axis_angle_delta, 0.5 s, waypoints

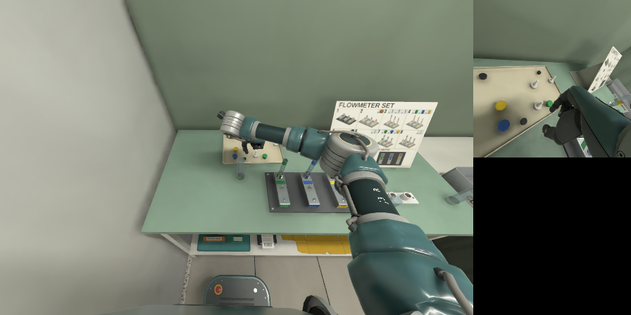R 615 -55 956, -1 0 -100, 61 -79 0, 16, tips 15 25 124, 15 69 126, 6 44 74, -10 40 66, -21 39 60. Base. Camera 132 -1 1477, 64 1 -77, 2 -100 0

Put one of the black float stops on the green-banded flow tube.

position: 1.8 2.4 -4.5; rotation: 0.01 -0.03 -1.00 17.0; gripper: 1.7; thumb: 0.0 0.0 0.0; index: 0.0 0.0 0.0; middle: 0.0 0.0 0.0; ring: 0.0 0.1 0.0; little: 0.0 0.0 0.0
base: 0.0 0.0 0.0
